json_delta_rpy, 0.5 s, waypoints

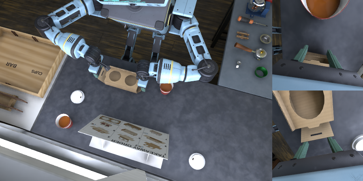R 427 -158 54, 0 -5 -100, 100 0 0, 64. L 430 143 54, 0 5 -100, 100 -1 0, 64. Base. Camera 877 267 1198, -32 -14 -94, -30 95 -4

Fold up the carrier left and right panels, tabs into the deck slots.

{"right": {"position": {"x": 0.6, "y": 31.6, "z": 8.0}, "rotation": {"roll": 3.2, "pitch": -0.2, "yaw": -0.1}}, "left": {"position": {"x": -0.6, "y": -31.6, "z": 8.0}, "rotation": {"roll": -3.0, "pitch": 0.1, "yaw": 0.0}}, "base": {"forward": -0.1, "left": 0.1, "turn_left": 0.0}}
